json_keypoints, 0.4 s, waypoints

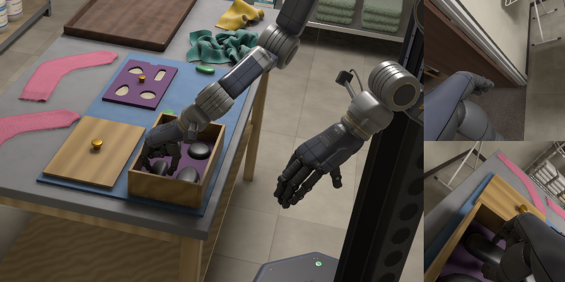R 535 -84 46, 0 0 -100, 82 -57 0, 23, tips 15 21 124, 15 74 125, 7 45 63, -10 42 56, -22 42 51. L 397 334 284, 0 0 -100, -100 0 0, 96, tips 15 12 123, 21 -106 124, 4 -106 125, -13 -107 122, -28 -104 102. Base. Camera 961 1121 1025, -34 -75 -57, -93 36 8
{"right": {"points": [535.1, -83.8, 166.5, 517.4, -71.9, 46.5, 552.7, -96.1, 46.5], "thumb": [14.7, 21.3, 124.0], "index": [14.6, 73.5, 125.1], "middle": [6.5, 44.7, 63.1], "ring": [-10.1, 42.5, 55.9], "little": [-22.1, 42.1, 50.8]}, "left": {"points": [397.2, 334.1, 404.3, 338.9, 333.9, 284.4, 454.9, 333.9, 284.2], "thumb": [15.0, 12.0, 123.1], "index": [21.1, -105.7, 124.2], "middle": [4.0, -106.2, 125.3], "ring": [-12.5, -106.9, 121.5], "little": [-28.2, -104.4, 102.2]}, "base": [0.0, 0.0, 0.000]}

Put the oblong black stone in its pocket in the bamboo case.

{"right": {"points": [529.0, -80.4, 166.2, 518.1, -72.9, 44.9, 554.7, -98.2, 48.2], "thumb": [14.7, 19.3, 124.0], "index": [15.5, 73.6, 125.1], "middle": [6.5, 44.7, 64.1], "ring": [-10.6, 42.0, 56.5], "little": [-22.1, 42.1, 51.8]}, "left": {"points": [397.0, 334.0, 404.3, 338.8, 333.9, 284.4, 454.8, 333.9, 284.3]}}
